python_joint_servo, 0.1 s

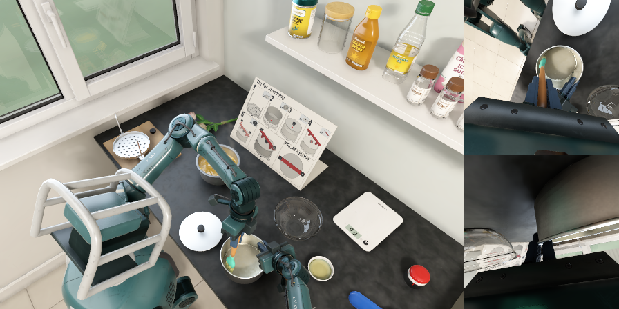R joints 98 32 -114 97 -34 32 115, 457 29 57, -5 80 -60, -100 -5 2, 6. L joints 117 22 -92 102 126 -88 20, 349 10 203, -15 -11 -98, 85 49 -19, 13. Torso joints 255. Base. Camera 155 -399 1091, 27 61 -75, 92 -39 1
right.servo_j([1.718, 0.562, -1.984, 1.696, -0.594, 0.560, 2.010])
right.gripper.move(0.006)
left.servo_j([2.041, 0.383, -1.602, 1.781, 2.197, -1.533, 0.354])
left.gripper.move(0.013)
torso.move(0.255)
base.move(0.000, 0.000, 0.000)

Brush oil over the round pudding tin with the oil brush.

right.servo_j([1.719, 0.563, -1.984, 1.697, -0.597, 0.551, 2.010])
right.gripper.move(0.000)
left.servo_j([2.006, 0.379, -1.570, 1.760, 2.201, -1.635, 0.086])
left.gripper.move(0.000)
torso.move(0.254)
